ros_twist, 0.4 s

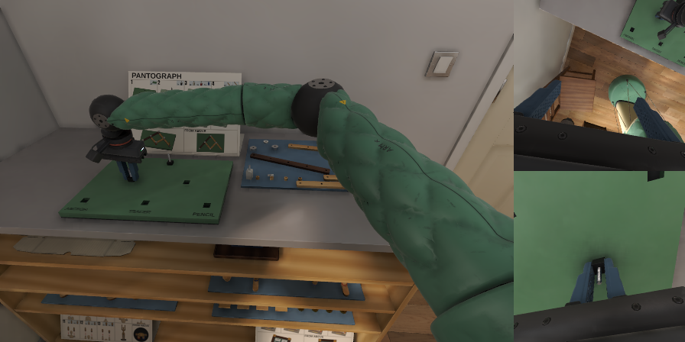R 781 308 39, 12 8 -99, 16 98 10, 17. L 548 542 485, 0 0 -100, 0 -100 0, 110. Base. Head -6 34. Camera 149 -3 466, 82 -10 -57, -11 -99 1

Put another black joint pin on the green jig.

right_twist: {linear: {x: 0.007, y: 0.005, z: -0.014}, angular: {x: -0.17, y: 0.24, z: 0.00}}
right_gripper: {position: 0.000}
left_twist: {linear: {x: 0.000, y: 0.000, z: 0.000}, angular: {x: 0.00, y: 0.00, z: 0.00}}
left_gripper: {position: 0.110}
cmd_vel: {linear: {x: 0.000, y: 0.000}, angular: {z: 0.000}}
head: {pan: 0.00, tilt: 0.00}
